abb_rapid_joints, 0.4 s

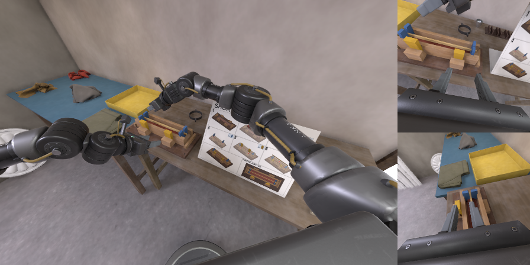R joints 88 4 -85 56 -38 -3 -93, 764 85 202, 52 63 -58, 77 -64 0, 26. L joints 83 40 -85 125 -48 -36 -63, 554 89 167, 59 -52 -61, -66 -75 1, 54. Torso joints 739. Base. Camera 130 -19 589, 70 -16 -69, -23 -97 0
T_ROB_R: MoveAbsJ [87.5,4.3,-84.9,55.5,-38.2,-3.4,-93.3], vmax, fine, tool0;
T_ROB_R: g_MoveTo 26.3;
T_ROB_L: MoveAbsJ [82.9,40.2,-85.5,125.2,-47.8,-36.3,-63.3], vmax, fine, tool0;
T_ROB_L: g_MoveTo 53.8;
Set_torso [739.5];
Set_base [0.0,0.0,0.0];

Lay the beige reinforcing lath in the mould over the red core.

T_ROB_R: MoveAbsJ [91.2,3.2,-84.1,55.4,-42.2,-2.9,-91.2], vmax, fine, tool0;
